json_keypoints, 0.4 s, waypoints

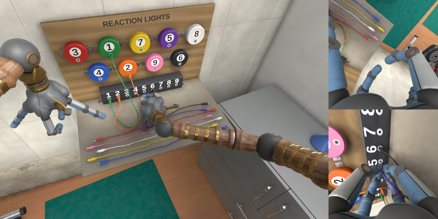R 873 -3 47, 94 -1 -33, -23 71 -67, 2, tips 0 -11 180, 10 0 180, 0 10 179, -11 1 181. L 678 366 233, 0 0 -100, -98 18 0, 19, tips 0 19 163, 145 0 158, 0 -19 162, -146 0 158. Base. Camera 169 184 821, 60 -24 -77, -33 -94 4
{"right": {"points": [759.5, -2.1, 86.0, 875.3, -10.5, 53.9, 870.3, 4.9, 39.4], "thumb": [0.0, -11.1, 179.5], "index": [9.9, 0.2, 179.5], "middle": [-0.1, 10.2, 179.5], "ring": [-11.1, 1.1, 180.6]}, "left": {"points": [677.9, 366.1, 353.4, 658.8, 369.6, 233.4, 697.0, 362.7, 233.4], "thumb": [0.0, 19.3, 162.5], "index": [145.4, 0.2, 158.2], "middle": [0.2, -19.1, 162.4], "ring": [-146.0, 0.2, 157.6]}, "base": [0.0, 0.0, 0.000]}

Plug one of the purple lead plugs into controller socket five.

{"right": {"points": [769.8, -3.0, 86.2, 885.4, -10.7, 53.5, 880.9, 3.5, 40.2], "thumb": [0.0, -3.2, 175.0], "index": [-0.4, 0.4, 174.3], "middle": [-0.3, 0.2, 174.2], "ring": [0.9, 0.3, 174.2]}, "left": {"points": [677.8, 366.5, 354.0, 658.8, 369.8, 234.0, 696.9, 362.7, 234.0], "thumb": [0.0, 19.4, 162.5], "index": [147.1, 0.2, 156.5], "middle": [-0.7, -18.4, 162.6], "ring": [-145.3, 0.2, 157.8]}, "base": [0.6, -0.2, -0.001]}
